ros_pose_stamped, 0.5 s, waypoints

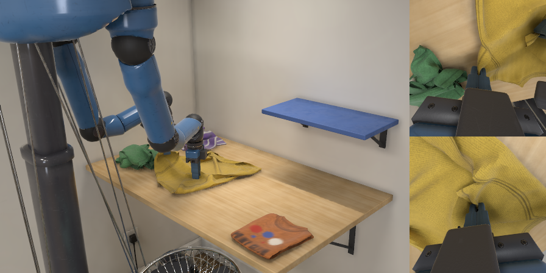R 483 35 18, 0 0 -100, -86 -52 0, 5. L 461 195 86, 0 0 -100, -50 -87 0, 4. Base. Camera -616 -1298 815, 61 71 -34, 75 -66 -4
right_pose: {position: {x: 0.4834, y: 0.0348, z: 0.0180}, orientation: {x: -0.871, y: 0.492, z: -0.001, w: 0.001}}
right_gripper: {position: 0.0049}
left_pose: {position: {x: 0.4609, y: 0.1946, z: 0.0861}, orientation: {x: 0.966, y: -0.258, z: -0.001, w: 0.001}}
left_gripper: {position: 0.0040}
base: {forward: 0.0000, left: 0.0000, turn_left: 0.000}

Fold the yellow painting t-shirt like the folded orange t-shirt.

right_pose: {position: {x: 0.4808, y: 0.0333, z: 0.0186}, orientation: {x: -0.871, y: 0.492, z: -0.001, w: 0.000}}
right_gripper: {position: 0.0067}
left_pose: {position: {x: 0.4610, y: 0.1945, z: 0.0861}, orientation: {x: 0.966, y: -0.259, z: -0.001, w: 0.000}}
left_gripper: {position: 0.0015}
base: {forward: 0.0000, left: -0.0001, turn_left: 0.000}
